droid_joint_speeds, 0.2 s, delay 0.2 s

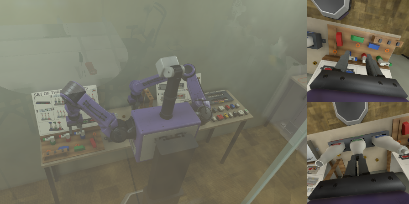R joints 117 8 64 100 -43 -78 101, 413 44 237, 0 0 -100, -3 100 0, 11. L joints 161 38 -24 120 -38 -39 16, 370 443 173, 0 0 -100, -3 100 0, 50. Torso joints 822. Base. Camera -717 455 1361, 68 -33 -65, -34 -93 12

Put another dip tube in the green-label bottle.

[0.00, 0.00, 0.00, 0.01, 0.00, 0.00, 0.00, 0.64, 0.01, 0.00, -0.01, 0.01, 0.00, 0.00, 0.00, 0.47, 0.000, 0.000, 0.000, 0.00]
